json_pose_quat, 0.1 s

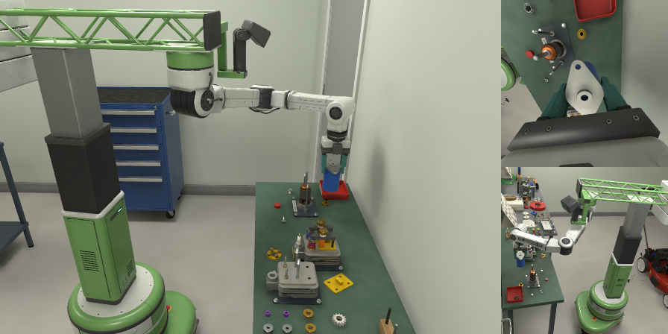R 794 164 207, 0 0 -100, 99 14 -1, 60. Base. Camera 694 -1088 807, -15 89 -44, 99 16 0
{"arm": {"position": [0.794, 0.164, 0.207], "rotation": [0.000, -0.655, -0.756, 0.003], "gripper": 0.060}, "base": [0.000, 0.000, 0.000]}

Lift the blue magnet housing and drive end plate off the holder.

{"arm": {"position": [0.815, 0.153, 0.157], "rotation": [-0.001, -0.654, -0.756, 0.001], "gripper": 0.050}}
